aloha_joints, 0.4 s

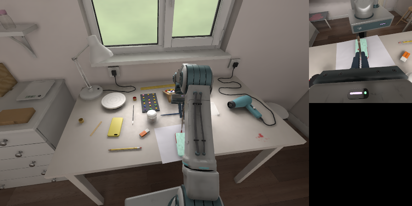R joints 15 51 1 76 -4 110 -3, 477 -117 860, -83 15 -54, 17 99 1, 5. Torso joints 403. Base. Head -11 42. Camera 5 134 1421, 72 -14 -67, -20 -98 0
[0.259, 0.890, 0.026, 1.334, -0.072, 1.919, -0.053, 0.05, 0.403, 0.000, 0.000, 0.000, -0.197, 0.740]

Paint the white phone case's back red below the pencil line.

[0.264, 0.884, 0.024, 1.348, -0.074, 1.911, -0.056, 0.00, 0.403, 0.000, 0.000, 0.000, -0.197, 0.740]
